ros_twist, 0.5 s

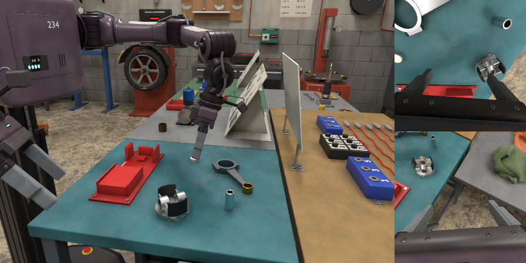R 462 -263 201, 51 35 -79, 72 -68 16, 110. L 527 128 121, -16 -25 -95, 38 -91 17, 110. Base. Camera 838 -504 438, -42 84 -35, 89 45 1

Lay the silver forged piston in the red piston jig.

right_twist: {linear: {x: 0.000, y: -0.001, z: 0.000}, angular: {x: 0.00, y: 0.00, z: 0.00}}
right_gripper: {position: 0.110}
left_twist: {linear: {x: 0.050, y: -0.148, z: -0.029}, angular: {x: -0.34, y: 0.88, z: 0.77}}
left_gripper: {position: 0.110}
cmd_vel: {linear: {x: 0.000, y: 0.000}, angular: {z: 0.000}}
